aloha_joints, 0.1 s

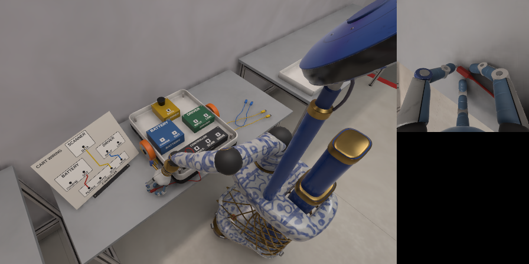R joints 87 -66 131 103 116 42 82, 354 516 760, 17 52 -84, -26 -80 -55, 33, tips 0 -25 147, 21 12 146, -21 12 146. Torso joints 503. Base. Camera -183 661 1824, 50 -41 -76, -63 -78 1
[1.520, -1.150, 2.289, 1.789, 2.019, 0.735, 1.424, 0.23, 0.000, -0.025, 0.147, 0.021, 0.012, 0.146, -0.021, 0.012, 0.146, 0.503, 0.000, 0.000, 0.000]

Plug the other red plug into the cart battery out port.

[1.522, -1.159, 2.294, 1.784, 2.022, 0.734, 1.424, 0.27, 0.000, -0.024, 0.147, 0.021, 0.016, 0.148, -0.022, 0.016, 0.148, 0.503, 0.000, 0.000, 0.000]
